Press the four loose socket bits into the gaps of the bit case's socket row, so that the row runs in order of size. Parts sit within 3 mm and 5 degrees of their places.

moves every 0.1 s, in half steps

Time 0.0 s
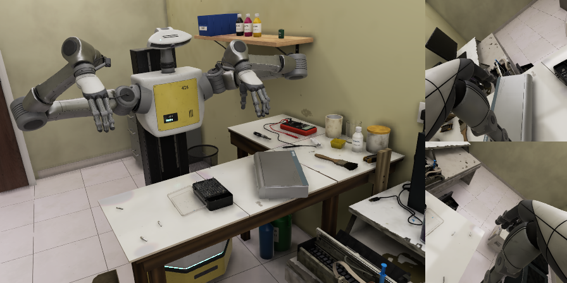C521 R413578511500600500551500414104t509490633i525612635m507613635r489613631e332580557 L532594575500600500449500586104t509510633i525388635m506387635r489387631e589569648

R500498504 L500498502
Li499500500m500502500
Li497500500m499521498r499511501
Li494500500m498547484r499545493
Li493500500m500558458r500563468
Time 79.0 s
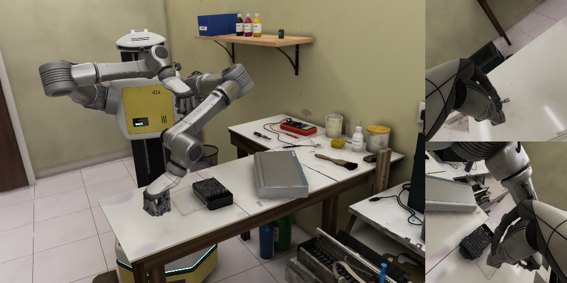C521 R472593561500600500571500429000t519545619i522555619m507548571r489545563e371549543 L451651491500600500588500548000t519455623i520443624m507452569r489455562e518565568

Rt503517492i502485490m500500497r500501497
Rt502512495i503490494m500500498
Rt502508497i503493496r500499500 L500488504504494500500
Rt500498500i501503500m500498504r500498505 L502470506512486503500
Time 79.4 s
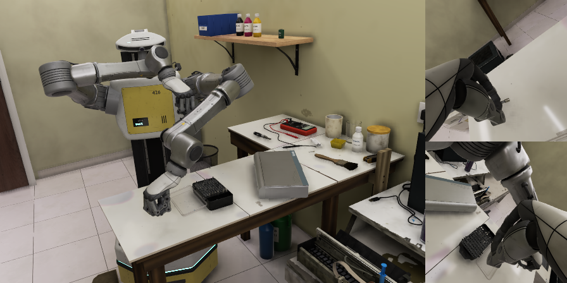C521 R472593561500600500571500429000t519545619i521555619m507548569r489546560e371549543 L451651491500600501587500549000t519455623i520443624m507452569r489455562e518564568

Rt498488503i499513504m500499508r500499506 L506450508520476507500
Rt497485503i496516505r500497508 L511434509529466510500e498468508
Rt498489503i498511504m500500507r500499506 L517426513533460512500e503462514
Rt499496501i498503501m500500505r500499505 L519424515533460514500e511466517
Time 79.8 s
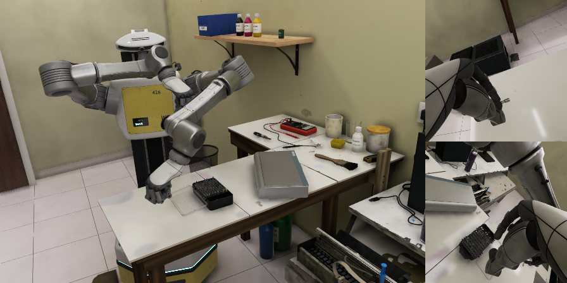C521 R472593561500600500571500429010t517532622i520570624m507547577r489543569e371548543 L453639493491598518574494567000t519455623i520443624m507452569r489455561e519557571

Rt500501500 L521426521531460518500e521470521
Ri499498500 L525428525529460520500e530470526
Ri500498500 L530432530529460522500e544480533
Rt500502500i500498500 L532436532527460524500e556492539
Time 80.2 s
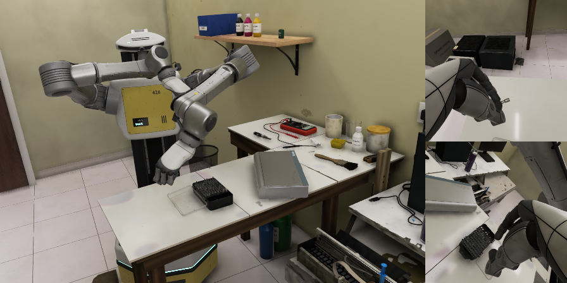C521 R472593561500600500571500429009t517533622i519569624m507547580r489543571e371549543 L457624499470589533553487584000t519455623i520443624m507452569r489455561e526549577

L534440538526460527500e567498548
Ri500499500 L539444542524460529500e571500556
Rt500501500 L541450548522462531500e576504564
L543454550518462531500e576508570
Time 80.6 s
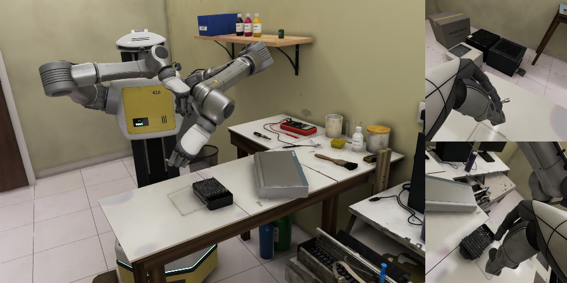C521 R472593561500600500571500429007t517534622i519567624m507547580r489543571e371549543 L464612507443575534531481593000t519455623i520443624m507452569r489455561e541548589

R500484498 L545462555516460533500
R504462494 L548468559514460533500e573510588
R515438483t500501500 L550474563512460535500e570512594
R528424466500502500500 L550484565510462535500
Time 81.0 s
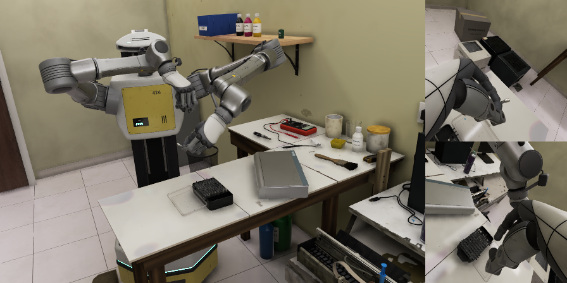C521 R473586559500600500571500429006t517535622i519567624m507547580r489543571e372545544 L473604518419555520508476597000t519455623i520443624m507452569r489455561e556548609

R541440450 L550492565506462536500
R552476435500502500500e538500504 L548500567504460536500e548518601
R554520433 L548508567500460536500e540518600
R549558443498502498500 L546516567498462536500
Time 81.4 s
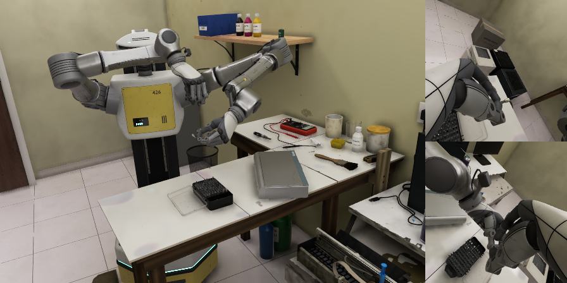C521 R484580547499600501570501428005t517535622i519567624m507547580r489543571e379544546 L484603531405531496487473595000t519455623i520443624m507452569r489455561e566550630

R538586458498504498500 L542526566496462536500
R528598470 L538536562494462534500
R521588485 L531538550494466528500
R512570493 L520534537493474522500
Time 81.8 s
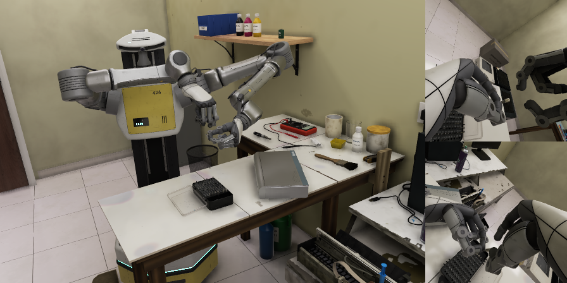C521 R491598540499600501569501427005t517535622i519567624m507547580r489543571e385556542 L493609541405508469468471590000t519455623i520443624m507452569r489455561e571557645

R504540500 L507520520495484514500
R500516502 L498508508
R498502502 L496500502
hold
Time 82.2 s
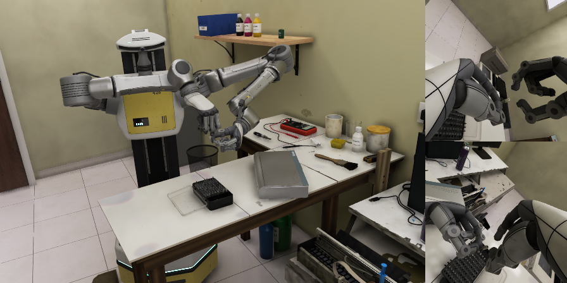C521 R492604539500600500569500427005t517535622i519567624m507547580r489543571e386559541 L494612544408501462463471588000t519455623i520443624m507452569r489455561e572559647

hold
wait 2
R496496500 L496496500
hold
L496496502
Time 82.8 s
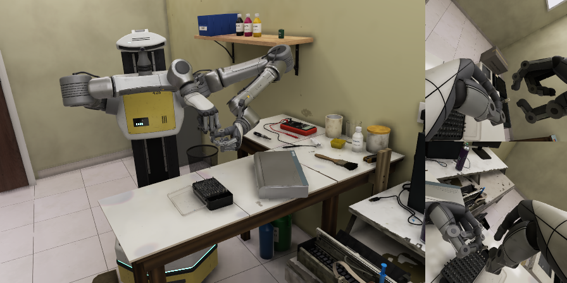C521 R492603539500600500569500427005t517535622i519567624m507547580r489543571e385559541 L494612544407501462464471588000t519455623i520443624m507452569r489455561e572559646

hold
hold
R498506506500502498500
R498512508
R498516508
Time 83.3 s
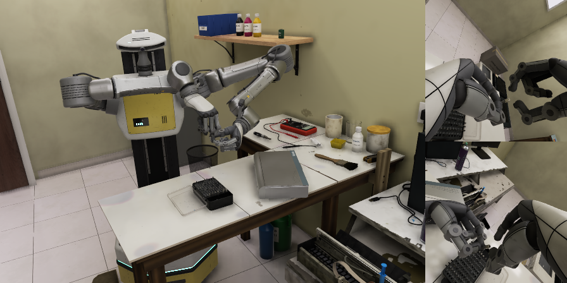C521 R492605540500600500568500427005t517535622i519567624m507547580r489543571e385560541 L494612544407501462464471588000t519455623i520443624m507452569r489455561e572559647

R500516508e506506500
R500514508
R500510506
R498506504
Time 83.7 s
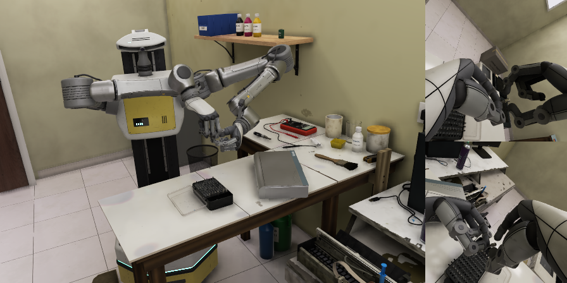C521 R492608541500600500568500427005t517535622i519567624m507547580r489543571e386561541 L494612544407501462464471588000t519455623i520443624m507452569r489455561e572559647

hold
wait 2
Rt501503500i500497500
Rt501504500i500496500
Rt501504500i500496500
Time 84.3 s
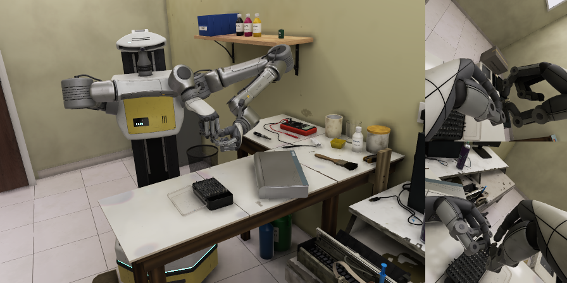C521 R492608541500600500568500427001t518538622i519564624m507547580r489543571e386561541 L494612544407501462464471588000t519455623i520443624m507452569r489455561e572559647

Rt501504500i500496500
Rt501504500i501496500
Rt501504500i501496500
Rt500499500i501496500
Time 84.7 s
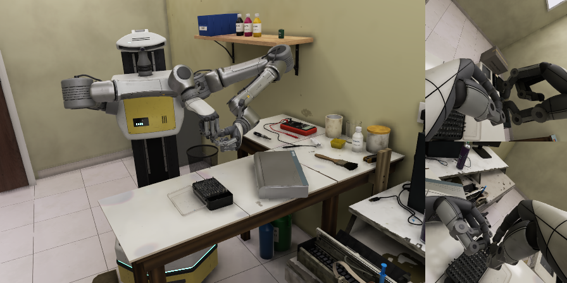C521 R492608541500600500568500427000t518541623i520561624m507547580r489543571e386561541 L494612544407501462464471588000t519455623i520443624m507452569r489455561e572559647

Rt501502499i500498498m500500499
Rt501505498i500496497m500500497r500500497
Rm500500496
Rr500500497
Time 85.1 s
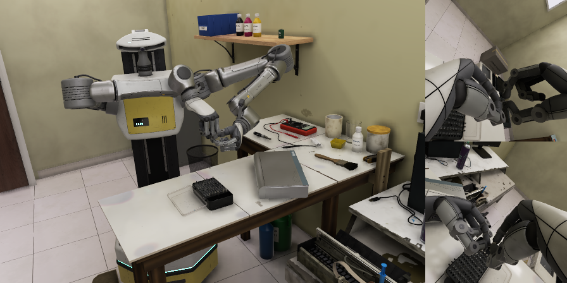C521 R492608541500600500568500427000t518542622i519560623m507547577r489543569e386561541 L494612544407501462464471588000t519455623i520443624m507452569r489455561e572559647

R498498502m500500497r500500497
Rm500500497r500500497
Rm500500497r500500497
Rm500500497r500501497
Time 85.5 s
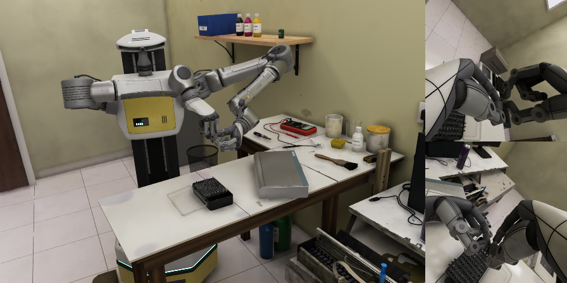C521 R492608541500600500568500427000t518542622i519560623m507547574r489543565e386561541 L494612544407501462464471588000t519455623i520443624m507452569r489455561e572559647

Rm500500497 Lt501498499i500502499
Lt500501500i500501500
Rm500501498r500501498 Li500499500
Lt500501500
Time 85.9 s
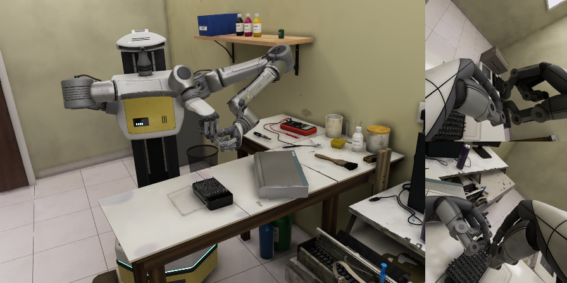C521 R492608541500600500568500427000t518542622i519560623m507547571r489545563e386561541 L494612544407501462464471588000t519456623i520442624m507452569r489455561e572559647

Lt500501500i500498500
Lt500502500i500498500
Lt499505500i499494500m500500501
Lt499508500i499492500m500501505r500501505
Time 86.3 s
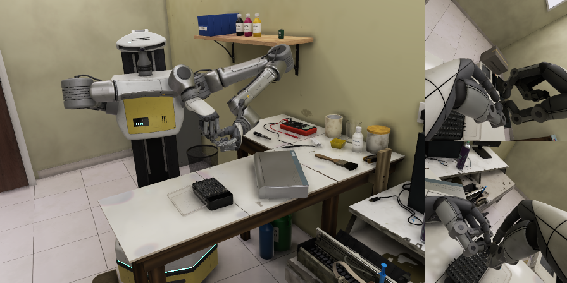C521 R492608541500600500568500427000t518542622i519560623m507548570r489545562e386561541 L494612544407501462464471588000t518459623i519438624m507452570r489455562e572559647

Li499494500m500501507r500502507
Li499498500m499500507r500502507
Lm499500505r500501505
hold
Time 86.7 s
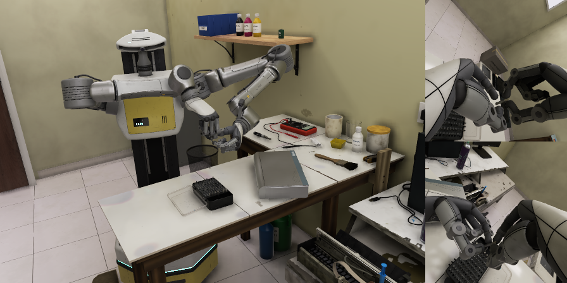C521 R492608541500600500568500427000t518542622i519560623m507548570r489545562e386561541 L494612544407501462464471588005t517465623i518433624m507453578r489457570e572559647

L498498502m500500502
L502498504m500500502r500500501
L512498507
L523498513
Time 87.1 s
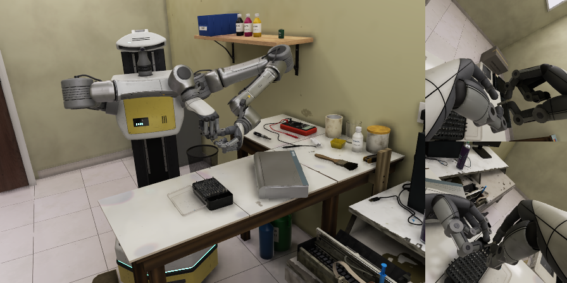C521 R492608541500600500568500427000t518542622i519560623m507548570r489545562e386561541 L496612544407501462464470588005t517465623i518433624m507454580r489457571e572560648

L535496518
L545496521
L539498518
L519498511
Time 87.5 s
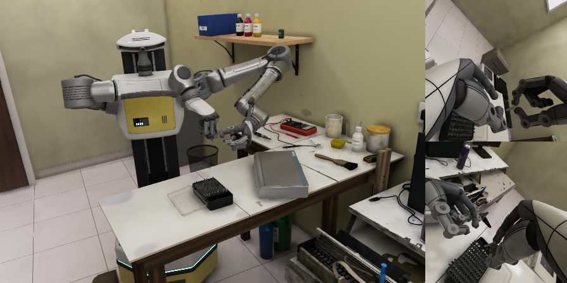C521 R492608541500600500568500427000t518542622i519560623m507548570r489545562e386561541 L504612548407501462464471588005t517465623i518433624m507454580r489457571e573561658

L502498504
hold
hold
R503510488498502506500 L520500501498506500500
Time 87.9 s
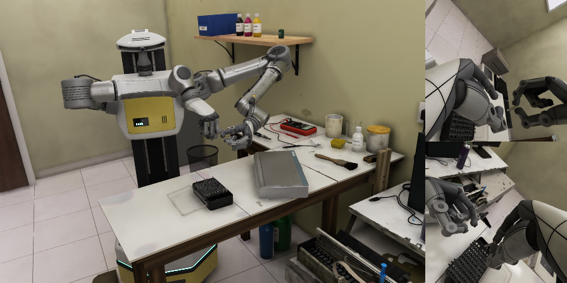C521 R492609541500600500568500427000t518542622i519560623m507548570r489545562e386561541 L504612548407501463464471589005t517465623i518433624m507454580r489457571e573561659

R510522471499506514500 L542502502498514500500
R516538463499510518500 L554508507500518500500t500500499
R518548461499510522500 L553510515500520500500
R514558459499512524500 L553512521500522500500
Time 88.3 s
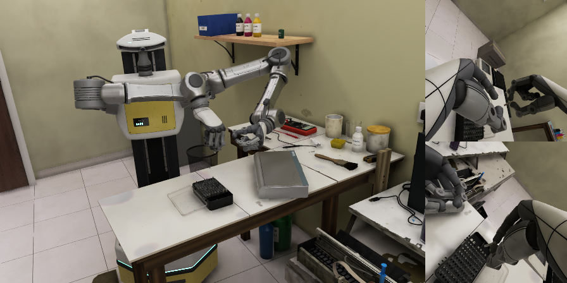C521 R495617533486599501562510422000t518542622i519560623m507548570r489545562e394563543 L516613550403501475475471593005t517465622i518433624m507454580r489457571e573564662

R516570457500514526500 L566512526500528500500
R516584457500514530500 L582516533500534498500
R516592463502514532500e594540537 L590520539502538492500
R514592469502516532500 L595518543501540484500
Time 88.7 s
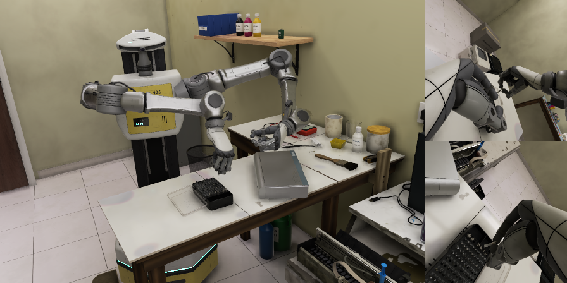C521 R498635524465593505550524417000t518542622i519560623m507548570r489545562e410570548 L533618558400505498496471596005t517465622i518433624m507454580r489457571e574566660

R509574479501512524500 L593514545499544478500e503508454
R503552490501508516500 L589512545496546474500
R498526496498504508500 L583508543492548472500
L577508544490550471500
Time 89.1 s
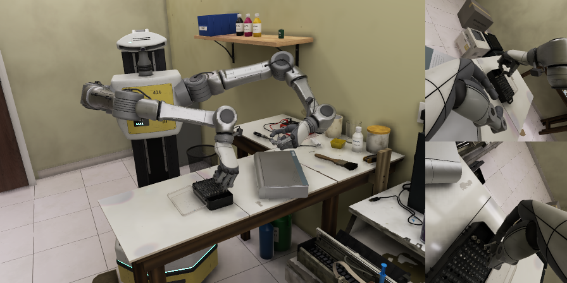C521 R499645522455589508543530414000t518542622i519560623m507548570r489545562e422577554 L552622568407523528521471593005t517465622i518433624m507454580r489457571e574568652

R498500502 L566506540486552469500
L554502535484552469500
L538500526480552469500
L521496519478552471500
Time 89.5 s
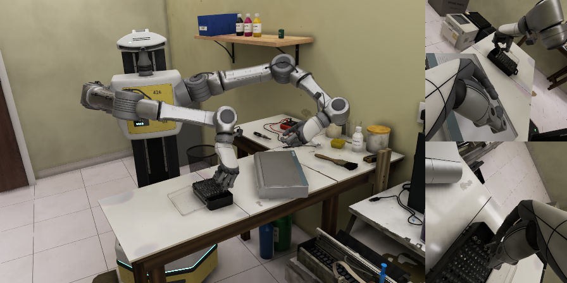C521 R499645522455589508543529414000t518542622i519560623m507548570r489545562e422577554 L563624576429546553546474585005t517465622i518433624m507454580r489457571e574569643

L503492512474552473500
L490490507475550477500
L484492507475550481500
L482492509477548483500e493482482
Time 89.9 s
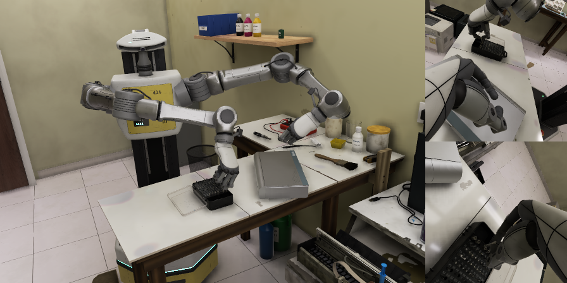C521 R499645522455589508543529414000t518542622i519560623m507548570r489545562e422577554 L563624578459565564570478568005t517465622i518433624m507454580r489457571e573567639

Rt500505498r500501500 L483494515479544487500
L481492517481542491500
L481494519488540497500
L483496519494536498500
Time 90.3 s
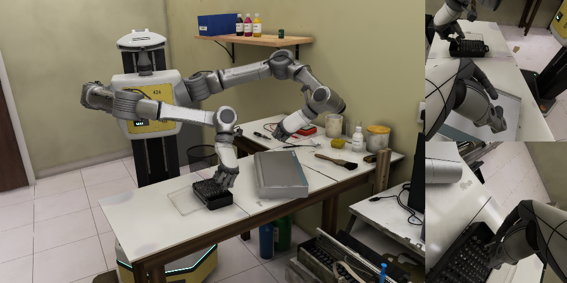C521 R499645522455589508543529414000t518542622i519560623m507548570r489546562e422577554 L561624582482574565586480547005t517465622i518433624m507454580r489457571e572564639

Rt500504499i501496499 L483498519498532500500
Rt500504499 L481498521500528500500
Rt500504499 L479496523500526500500
Rt499504498 L481496523500520500500
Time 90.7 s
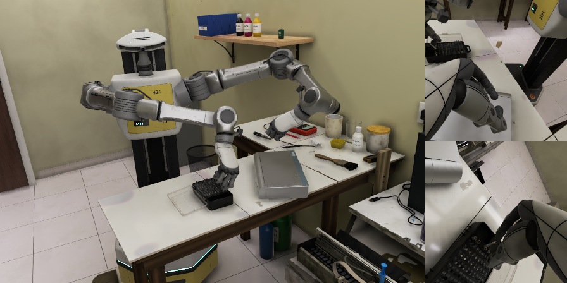C521 R499645522455589508543529414000t518542622i519560624m507548570r489546562e422577554 L558624586495575566594480529005t517465622i518433624m507454580r489457571e572563638

Rt499505498 L489498515500512500500
Rt499505498 L494498506
Rt499504498
Rt499504498
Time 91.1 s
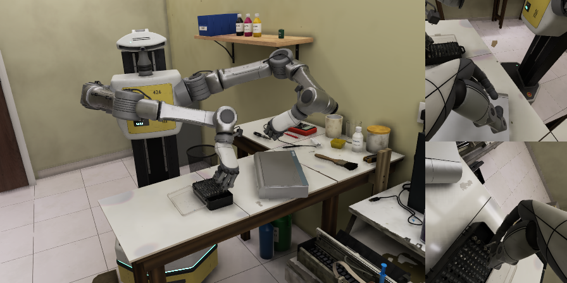C521 R499645522455589508543529414000t518542621i519560624m507548570r489546562e422577554 L558624587497575567595480526005t517465622i518433624m507454580r489457571e572563639

R496498502t499504499
R494506502502502494500t499504499
R494516502503504490500
R494518502503504490500t499504498
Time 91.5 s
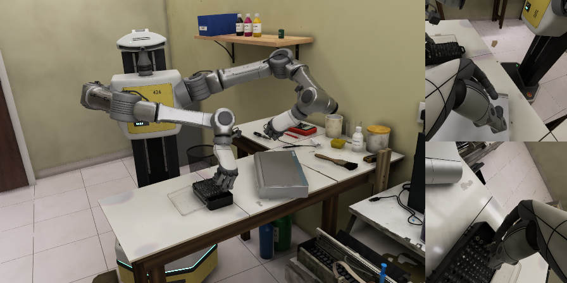C521 R498647522459591510543528414000t518542622i519560624m507548570r489546562e420578553 L558624587497574567594480526005t517465622i518433624m507454580r489457571e572563639

R496512502t499504498
R498506502t499504498
R500504502t499504499
R498502500
